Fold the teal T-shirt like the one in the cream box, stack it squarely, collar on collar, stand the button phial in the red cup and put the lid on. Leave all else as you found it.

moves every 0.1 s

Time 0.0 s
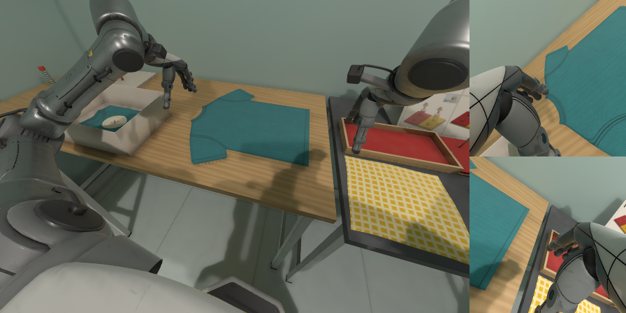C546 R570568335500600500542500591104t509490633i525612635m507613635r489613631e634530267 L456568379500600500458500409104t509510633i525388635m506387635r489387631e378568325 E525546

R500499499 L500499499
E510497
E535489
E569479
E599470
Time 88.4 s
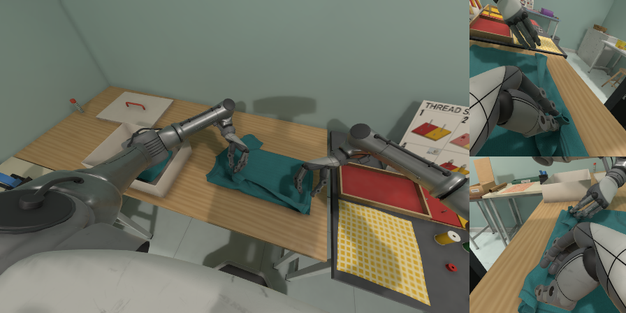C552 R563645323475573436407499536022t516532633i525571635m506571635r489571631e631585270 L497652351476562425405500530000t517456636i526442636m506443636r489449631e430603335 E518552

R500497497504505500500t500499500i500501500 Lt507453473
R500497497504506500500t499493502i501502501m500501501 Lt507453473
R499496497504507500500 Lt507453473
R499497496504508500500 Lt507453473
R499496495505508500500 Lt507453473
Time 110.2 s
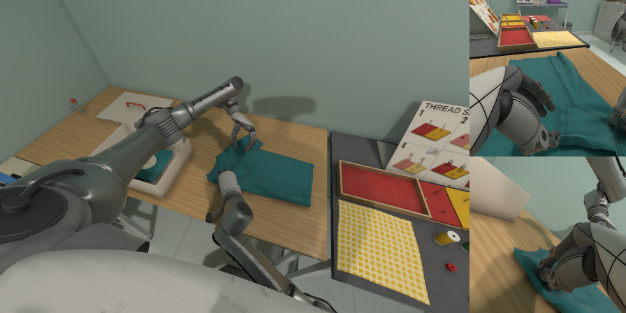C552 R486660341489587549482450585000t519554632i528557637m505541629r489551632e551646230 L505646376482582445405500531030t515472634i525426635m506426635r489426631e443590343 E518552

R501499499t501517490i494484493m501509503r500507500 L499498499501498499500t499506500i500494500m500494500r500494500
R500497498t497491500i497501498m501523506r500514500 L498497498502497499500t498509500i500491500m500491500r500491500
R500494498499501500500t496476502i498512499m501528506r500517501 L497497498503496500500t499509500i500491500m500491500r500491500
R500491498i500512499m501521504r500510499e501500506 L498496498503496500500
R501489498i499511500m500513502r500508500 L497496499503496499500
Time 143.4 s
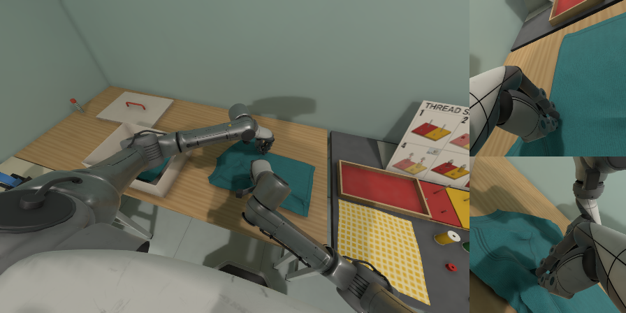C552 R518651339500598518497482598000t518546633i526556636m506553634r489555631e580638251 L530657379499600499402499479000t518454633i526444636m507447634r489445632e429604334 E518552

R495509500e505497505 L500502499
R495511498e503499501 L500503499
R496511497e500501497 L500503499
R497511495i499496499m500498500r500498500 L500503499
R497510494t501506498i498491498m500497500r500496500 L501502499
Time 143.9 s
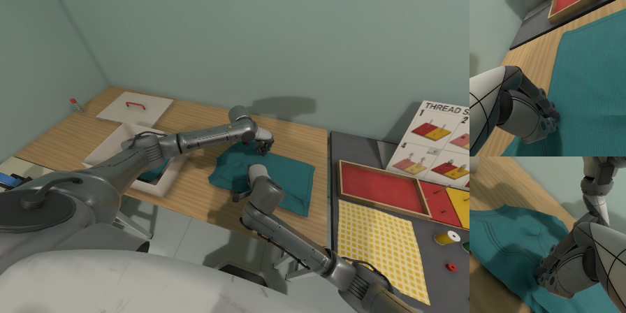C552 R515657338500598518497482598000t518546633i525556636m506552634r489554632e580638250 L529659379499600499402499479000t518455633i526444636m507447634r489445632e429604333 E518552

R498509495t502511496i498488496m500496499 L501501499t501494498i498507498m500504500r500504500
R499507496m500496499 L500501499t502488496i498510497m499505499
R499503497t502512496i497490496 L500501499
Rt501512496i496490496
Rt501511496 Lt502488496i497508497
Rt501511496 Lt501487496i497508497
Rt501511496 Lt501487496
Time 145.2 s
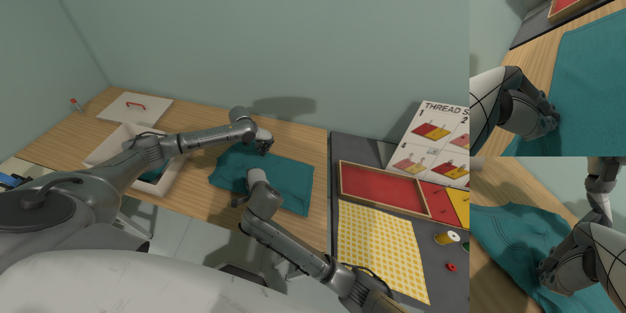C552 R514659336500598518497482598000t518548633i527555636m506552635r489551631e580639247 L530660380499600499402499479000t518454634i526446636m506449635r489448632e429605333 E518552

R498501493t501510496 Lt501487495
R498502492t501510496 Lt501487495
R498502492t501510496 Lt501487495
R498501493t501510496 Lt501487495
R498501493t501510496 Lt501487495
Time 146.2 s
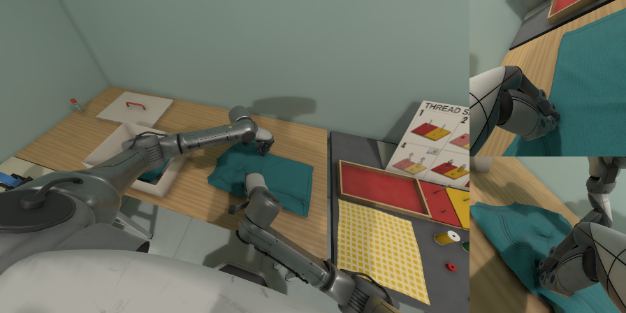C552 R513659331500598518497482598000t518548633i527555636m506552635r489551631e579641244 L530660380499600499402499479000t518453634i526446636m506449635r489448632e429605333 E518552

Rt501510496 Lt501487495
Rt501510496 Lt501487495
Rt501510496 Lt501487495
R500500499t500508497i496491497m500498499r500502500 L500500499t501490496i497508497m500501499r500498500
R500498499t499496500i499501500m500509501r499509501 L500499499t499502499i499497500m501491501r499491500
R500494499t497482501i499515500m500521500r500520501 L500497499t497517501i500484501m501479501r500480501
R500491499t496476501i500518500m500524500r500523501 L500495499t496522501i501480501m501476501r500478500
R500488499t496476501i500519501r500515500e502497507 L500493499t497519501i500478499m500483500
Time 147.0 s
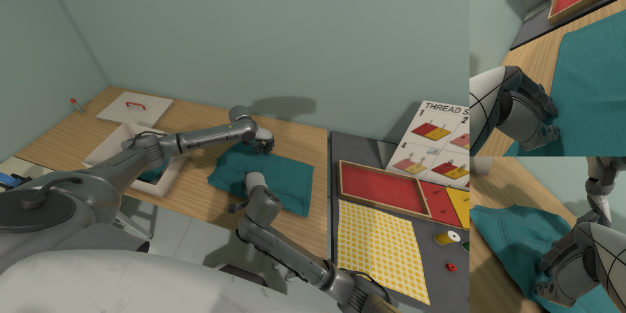C552 R512657330500598518497482598025t515530634i526570636m506573635r489573633e578640244 L530659379499600499402499479026t515470634i526429637m507428636r489428632e429604333 E518552

R500487499t497483499i499511499m500508500r500509499 L500492499i499489499m500491500r500491499
R501487499499498500500t499494500i499505499 L500491499i499496499
R503487500498495500500t500501500 L500491499
R507487502498492499500t501504501 L499490501500502500500
R515488503497489499500 L497489503500504500500
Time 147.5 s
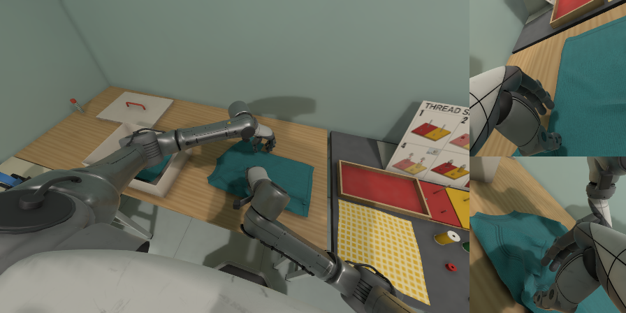C552 R514651331499599516490484598039t514522634i525577635m506578635r489578632e582638249 L529655380499600500402499480038t514476634i525422635m507422636r489422631e428602335 E518552

R524488506496487499500 L493488507500505500500
R533488508495487499500 L489488511500505500500
R541488510495487499500 L485487515500504500500
R547489511496487499500 L482488518500504500500
R551490512496488499500e553466503 L480489520500504500500
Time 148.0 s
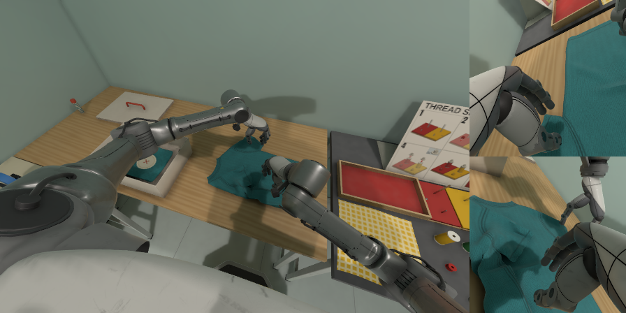C552 R535645336499600506464494593038t514523634i525577635m506578635r489578632e603628253 L522648388499600500401499489038t514476634i525422635m507422636r489422631e425596338 E518552

R552491513497489499500 L480489520500504500500
R551493513497490499500 L480490520500504501500
R547495511497491500500 L481491518500503501500
R541496509497493500500 L484491516500503500500
R533497507498495500500 L487493513
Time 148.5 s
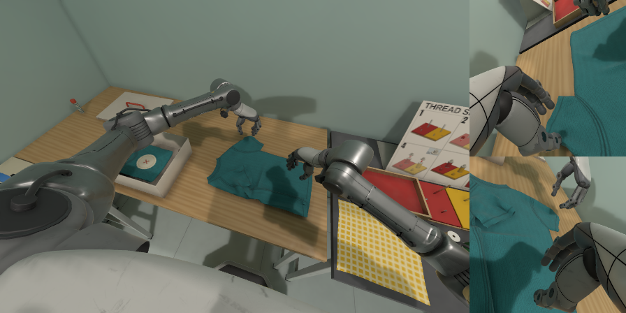C552 R559642342500600501449499586038t514523634i525577635m506578635r489578632e624610252 L512644398499600500400499495038t514476634i525422635m507422636r489422631e422590340 E518552

R523497506499496500500 L491495509500501500500
R511498502 L495498503
hold
hold
L500498499
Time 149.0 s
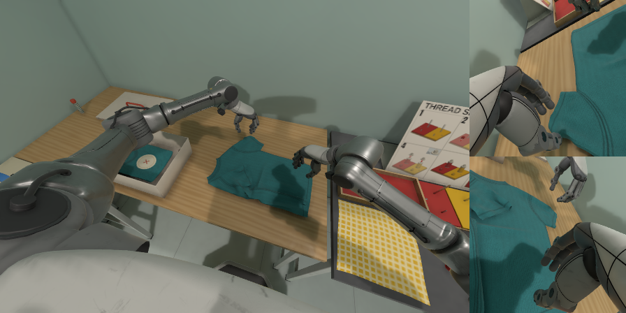C552 R563642343499600500447500584038t514523634i525577635m506578635r489578632e628606252 L510643399498600500400498496038t514476634i525422635m507422636r489422631e422588341 E518552

hold
R500500499
R500501499
R500500499500500499500 L500498499
hold
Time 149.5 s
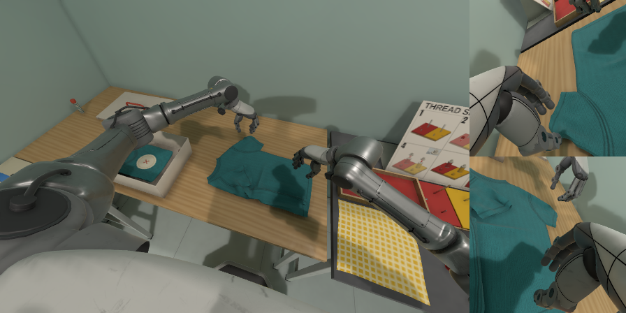C552 R563642343500600500447500585038t514523634i525577635m506578635r489578632e628606252 L510643400498600500400498496038t514476634i525422635m507422636r489422631e422588341 E518552

R499499499
L499499499
hold
L501499499500503500500
L503499499500506500500
L504500499500509500500
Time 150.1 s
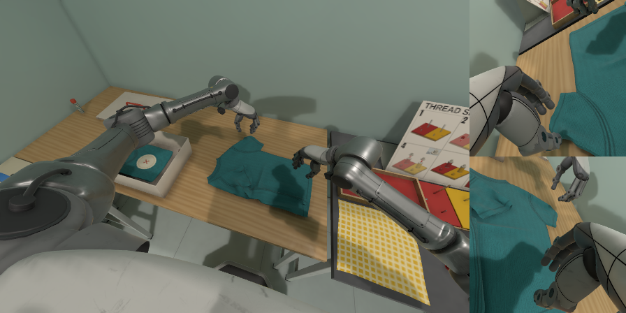C552 R563642343500600500447500585038t514523634i525577635m506578635r489578632e628606252 L511643400498600500400498500038t514476634i525422635m507422636r489422631e424588342 E518552

L505501499500511500500
L506501499500513500500
L507502500500515500500
L507504500500516501500
L508506500500518501500
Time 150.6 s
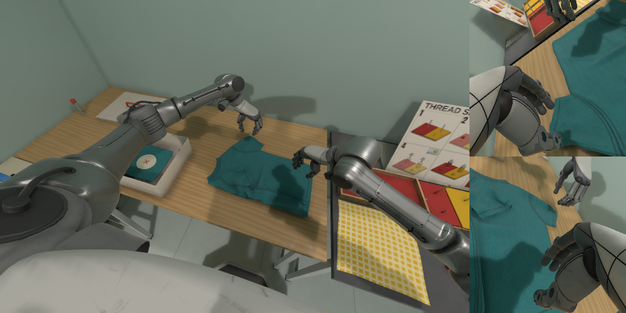C552 R563642343500600500447500585038t514523634i525577635m506578635r489578632e628606252 L514645400498600500403498525038t514476634i525422635m507422636r489422631e434586344 E518552

L507508500500518501500
L507509500501518500500
L506511499501517500500
L506512499500516501500
L505513499500512501500
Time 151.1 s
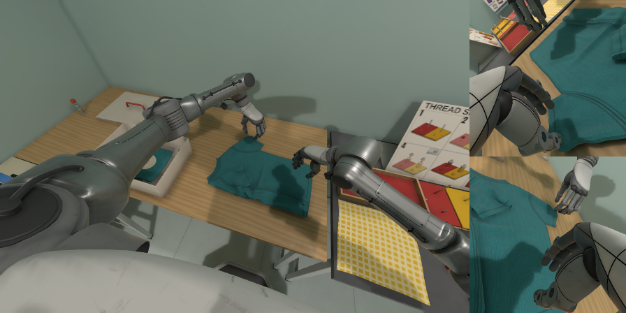C552 R563642343500600500447500585038t514523634i525577635m506578635r489578632e628606252 L518651401499600501416498555038t514476634i525422635m507422636r489422631e452583346 E518552

L504516499500508501500
L502519499501504501500
L502517498e541497492
L500511497e529499493
L499503495e515500497
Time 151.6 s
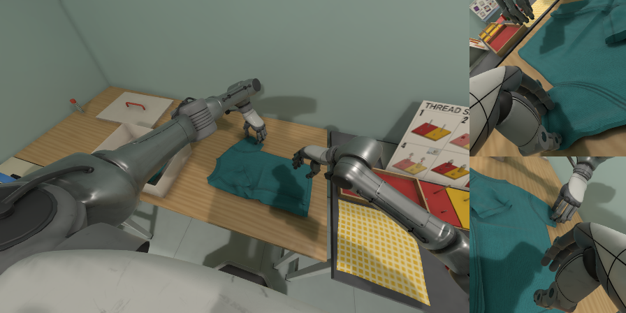C552 R563642343500600500447500585038t514523634i525577635m506578635r489578632e627606252 L520660401498600501421498561038t514476634i525422635m507422635r489422631e470581343 E518552

Le505501499
Le503500500
Le502500501
hold
hold
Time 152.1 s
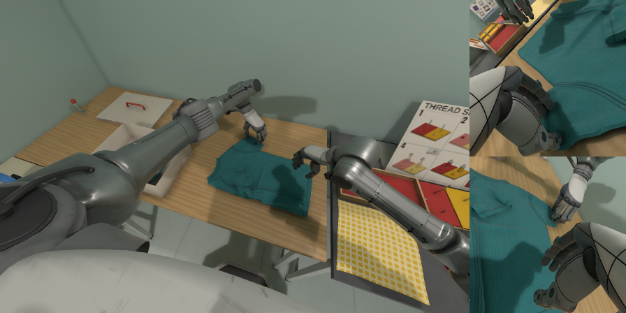C552 R563642343500600500447500585038t514523634i525577635m506578635r489578632e627606252 L520660401498600502421498561037t514476634i525423635m507423635r489422631e471581343 E518552

Lt500497500i500500501m500500501r500501500
Lt501494500i500504500m500504500r500505500
Lt501494500m500505500
Lt501495500i500506500m500505500r500505500
L497500497t501495500m500505500r500505500
Li500504500m500505500r500505500
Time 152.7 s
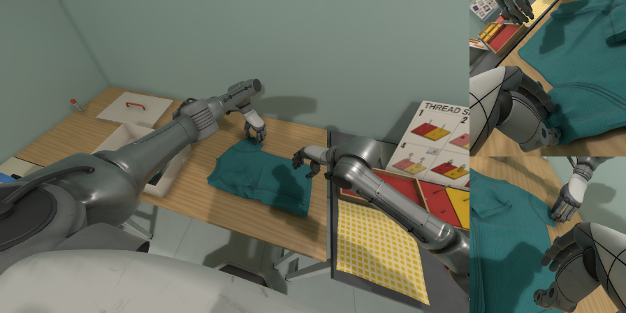C552 R563642343500600500447500585038t514523634i525577635m506578635r489578632e627606252 L520660401498600501421498561026t515470634i525428635m507428635r489427631e471581343 E518552

Lt501496500i500505500m500505500r500505500
Lt501496500i500505500m500505500r500505500
Lt501496500i500505500m500505500r500505500
Lt501496500i500505500m500505500r500505500
Lt501496500i500505500m500505500r500505500
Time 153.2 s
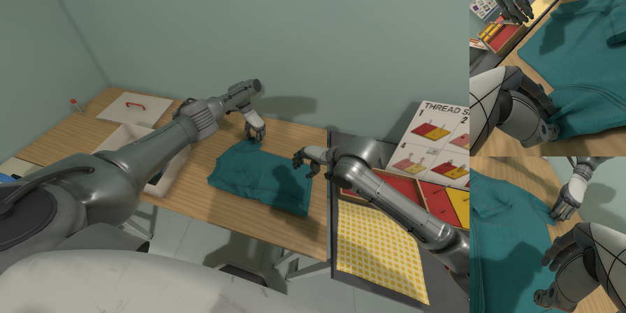C552 R563642343500600500447500585038t514523634i525577635m506578635r489578632e627606252 L520660401498600502421497561011t516463634i525435636m507437635r489436631e470581343 E518552

L497500497500500500500t501495500i500505500m500505500r500505500
Lt501495500i500506500m500505500r500505500e505499499
Lt501495500i500506500m500505500r500505500
Lt501494500i500506500m500505500r500505500
Lt501493499i500507499m500506499r500505500
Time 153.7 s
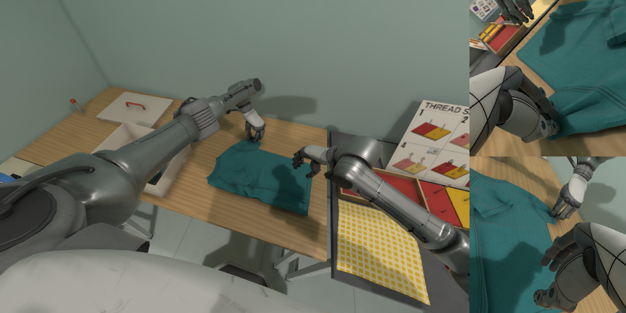C552 R563642343500600500447500585038t514523634i525577635m506578635r489578632e627606252 L520659401498600501421498561002t517460635i525442636m507442636r489444631e471581343 E518552

Lt501493499i500507498m500507499r500505500
Lt502488496i498507497m499504498
Lt504471489i496515494m499508496
Lt506457478i494523489m499513492
Lt507453474i493526487m499515492
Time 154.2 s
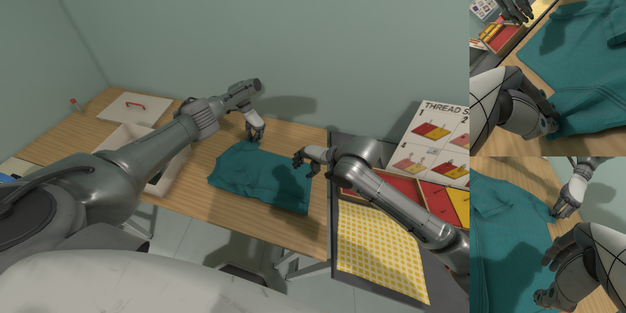C552 R563642343500600500447500585038t514523634i525577635m506578635r489578632e627606252 L520659401498600501421498561000t517458636i526445636m508444636r489449631e471581343 E518552

Lt507454474
Lt507454474i493526487
Lt506455474
Lt506456475
Lt506456475
Lt506456475
Lt506456475
Lt506457475
Lt506457475
Lt506457475
Lt506457475
Lt506457475
Lt506457475
Lt506457475
Lt506457475
Lt506457475
Lt506457475
Lt506457475
Lt506457475
Lt506457475
Lt506457475
Lt506457475
Lt506457475
Lt506457475
Ri500501500m500501500r500501500 Lt506457475
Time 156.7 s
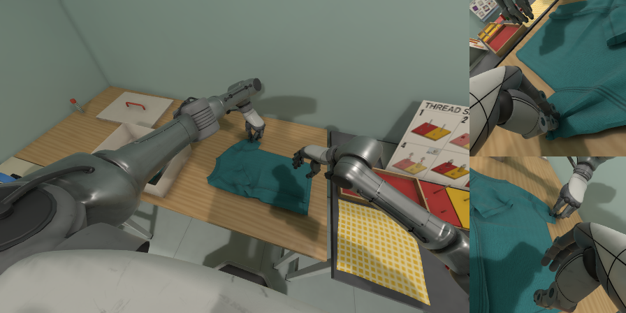C552 R563642343500600500447500585038t514523634i525577635m506578635r489578632e627606252 L520659401498600501421497561000t518455635i526444636m504446635r489449631e471581343 E518552

R499499502500502500500t499496500i500505500m500504500r500504500 L498498497501498499500t506457475
R500499504500504500500m500505500r500505500 L498495497501497498500t506457475
R499499506500506500500 L496491497502496496500t506457475
R499499508500507500500 L496486495502496495500t506457475
R499499509500509500500 L496482493503495495500t506457475
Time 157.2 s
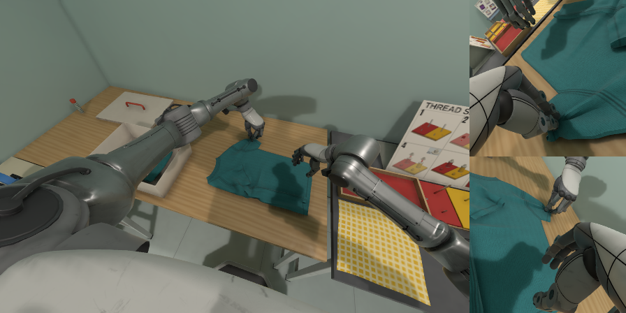C552 R563642346500600500454500589046t513520635i525582636m506583635r489583632e626608253 L519656400502600504418499558000t518455635i526444636m504446635r489449631e455588343 E518552

R499499510500511500500 L496480491505494495500t506457475
R500499512501512500500 L495479489507494495500t506457475
R500498513501512499500 L495479487507494495500t506457475
R500499514500513499500 L495479486508494495500t506457475
R500499515500514500500 L494481484509494495500t506457475
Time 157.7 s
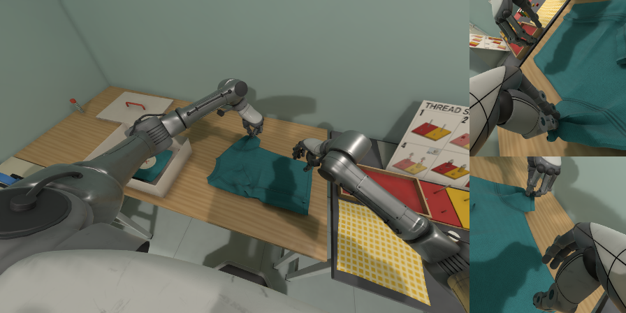C552 R564642353500600500474500597046t513520635i525582636m506583635r489583632e619612258 L518645396508598517412499548000t518455635i526444636m504446635r489449631e433595340 E518552

R500499516500515500500 L494483482509494494500t506457475
R500499516501515499500 L494484481509494494500t506457475
R500499515501514499500 L494487480509494495500t506457475
R500499515500514499500 L494490480510495496500t506457475
R500499515500514499500 L494493480509495496500t506457475
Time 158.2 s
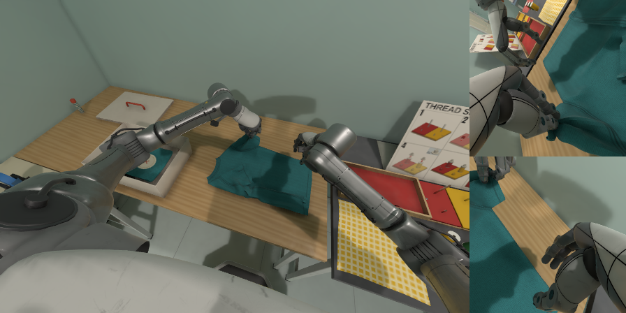C552 R564642361500600500498500600046t513520635i525582636m506583635r489583632e611615265 L515638388514593533408499539000t518454635i526444636m503446635r489449631e416602331 E518552

R500499514501513500500 L494494480509495496500t506458475
R501499513501512500500 L494495481509495496500t506458475
R501498511500511499500 L495496481508495497500t506458475
R500498510500510499500 L496498483507496498500t506458475
R500499509501509500500 L497499485506497498500t506459475
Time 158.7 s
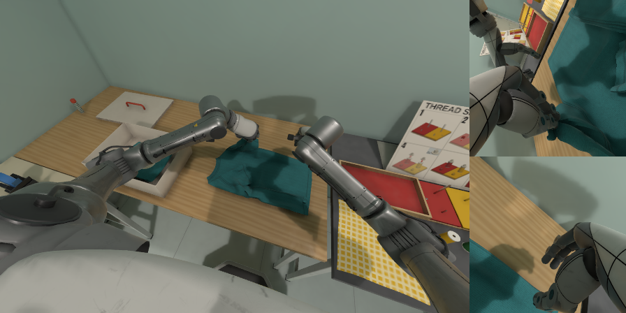C552 R564641369500600500521500598046t513520635i525582636m506583635r489583632e603616272 L513635379516586549405500530000t518453634i526446636m503446635r489449631e407610321 E518552

R500500507501507500500 L498499488505498498500t506459475
R501499505500505499500 L498499490504498499500t506459475
Lt506459476
R500499500500501500500 Lt506459476
L500499499t506459476
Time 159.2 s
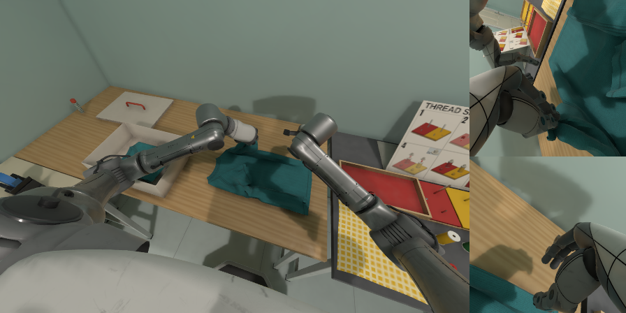C552 R564641372500600500530500595046t513520635i525582636m506583635r489583632e600616274 L511635375515582555404500527000t518453634i526445636m503446635r489449631e406613317 E518552

Lt506459476
Lt506459476
Lt506459476
R501498499 Lt506459476
Lt506459476
Lt506459476
Lt506459476
Lt506459476
Lt506459476
Lt506459476
Lt506459476
Lt506459476
Lt506459476
Lt506459476
Lt506459476
Lt506459476
Lt506459476
Lt506459476
Lt506459476
Lt506459476
R499499499 Lt506459476
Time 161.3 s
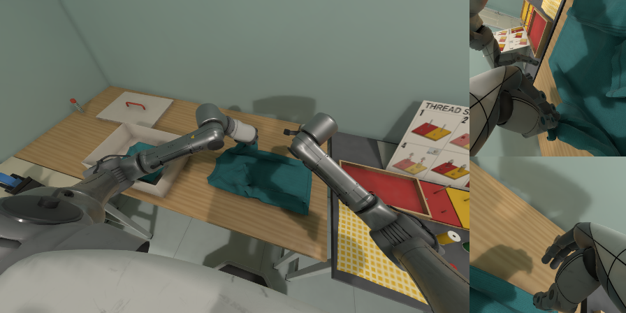C552 R565641372500600500530500595046t513520635i525582636m506583635r489583632e600616274 L511635375515582555404500527000t518453634i526445636m503446635r489449631e406613317 E518552

R497499500500499501500 Lt506459476
R495500501499498501500 Lt506459476
R493500503498498501500 Lt506459476
R492501504497497502500 Lt506459476
R491501504497496503500 L500499498t506459476
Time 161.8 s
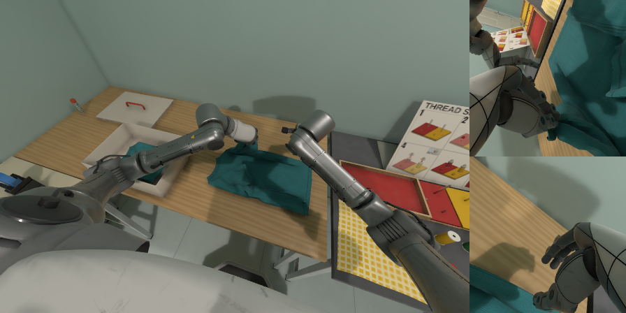C552 R561642373498600496526505596046t513520635i525582636m506583635r489583632e599615276 L511635375515582555404500527000t518453634i526445636m503446635r489449631e406613317 E518552

R490503504497496503500 Lt506459476
R489504504496496503500 Lt506459476
R489506504496496503500 L500499498501499500500t506459476
R490507504496495503500 Lt506459476
R491509503496495503500 L500498498t506459476
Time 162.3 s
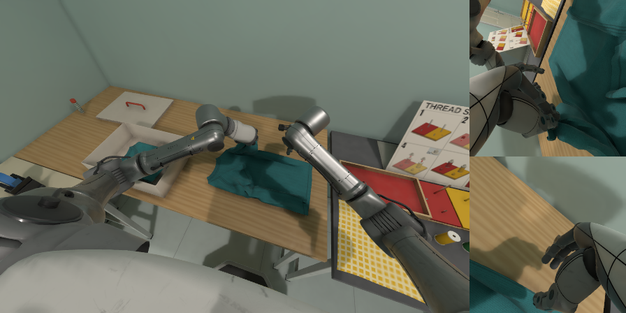C552 R555645376493599488518513598046t513520635i525582636m506583635r489583632e595614280 L511635374515582556403500526000t518453634i526445636m503446635r489449631e406614316 E518552

R492510503495495504500e497494508 Lt506459476
R493512502495495504500 Lt506459476
R494513500496495503500 L500499498t506459476
R494515497496495503500 L500498497501500499500t506459476
R493518492496496502500 Lt506459476
